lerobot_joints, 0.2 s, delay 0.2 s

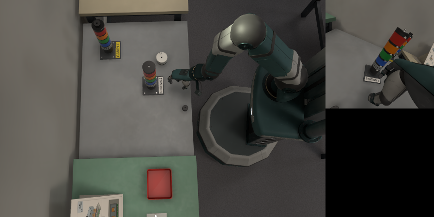R joints 6 35 142 -36 16, 463 -19 133, 6 17 -98, 94 -33 0, 32, tips 15 14 124, 15 79 125, 6 44 74. Torso joints 709. Base. Camera 482 402 1478, 3 -22 -98, -99 -11 0
{"j1.pos": 6.1, "j2.pos": 35.4, "j3.pos": 142.1, "j4.pos": -35.9, "j5.pos": 16.5, "grip.pos": 34, "thumb_x.pos": 14.9, "thumb_y.pos": 14.1, "thumb_z.pos": 124.3, "index_x.pos": 15.2, "index_y.pos": 79.2, "index_z.pos": 125.4, "middle_x.pos": 6.1, "middle_y.pos": 43.8, "middle_z.pos": 74.1, "t1.pos": 709.4, "forward.pos": 0.0, "left.pos": 0.0, "turn_left.pos": 0.0}

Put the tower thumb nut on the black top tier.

{"j1.pos": 2.8, "j2.pos": 51.2, "j3.pos": 144.5, "j4.pos": -58.3, "j5.pos": 34.7, "grip.pos": 34, "thumb_x.pos": 14.9, "thumb_y.pos": 13.5, "thumb_z.pos": 124.2, "index_x.pos": 15.2, "index_y.pos": 79.1, "index_z.pos": 125.5, "middle_x.pos": 6.1, "middle_y.pos": 43.8, "middle_z.pos": 74.2, "t1.pos": 709.3, "forward.pos": 0.0, "left.pos": 0.0, "turn_left.pos": 0.0}
